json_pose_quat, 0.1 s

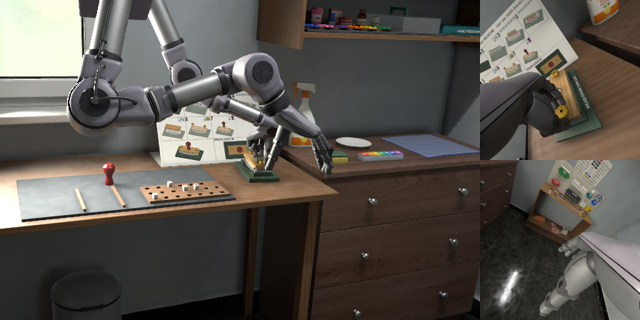R 385 -348 1072, 0 0 -100, 100 0 0, 96, tips 15 -12 123, 26 105 124, 5 106 125, -16 106 122, -40 102 103. L 458 343 871, 1 -1 -100, 27 -96 1, 27, tips 15 -26 124, 22 -68 126, 5 -67 125, -11 -41 65, -27 -37 58. Base. Camera 81 -1423 1413, 16 94 -29, 99 -15 6
{"right": {"position": [0.385, -0.348, 1.072], "rotation": [0.001, 0.707, 0.707, 0.000], "gripper": 0.096, "thumb": [0.015, -0.012, 0.123], "index": [0.026, 0.105, 0.124], "middle": [0.005, 0.106, 0.125], "ring": [-0.016, 0.106, 0.122], "little": [-0.040, 0.102, 0.103]}, "left": {"position": [0.458, 0.343, 0.871], "rotation": [0.005, 0.991, 0.136, 0.006], "gripper": 0.027, "thumb": [0.015, -0.026, 0.124], "index": [0.022, -0.068, 0.126], "middle": [0.005, -0.067, 0.125], "ring": [-0.011, -0.041, 0.065], "little": [-0.027, -0.037, 0.058]}, "base": [0.000, 0.000, 0.000]}

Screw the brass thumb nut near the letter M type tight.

{"right": {"rotation": [0.000, 0.707, 0.707, 0.000]}, "left": {"position": [0.459, 0.343, 0.872], "rotation": [0.003, 0.932, 0.363, 0.001], "middle": [0.005, -0.068, 0.125], "little": [-0.027, -0.037, 0.059]}}
